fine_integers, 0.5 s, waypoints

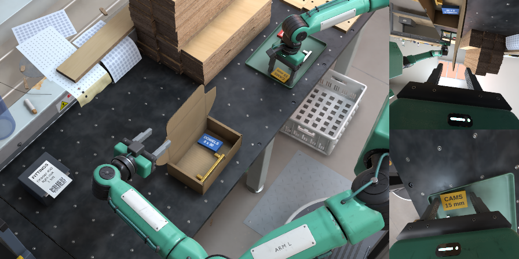R 496 -263 878, 4 17 -98, 97 -24 0, 78. L 648 289 1103, -11 -96 -26, 99 -11 0, 56. Base. Camera 168 876 2308, 28 -46 -84, -87 -50 -2
49585,-26280,87763,-23800,-18622,-2156,7776,64815,28896,110290,14957,13388,-11466,5620,0,0,0

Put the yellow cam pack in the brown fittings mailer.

49585,-26280,88763,-23796,-18621,-2159,5675,64781,28926,110230,14995,13402,-11443,5620,-3,86,6
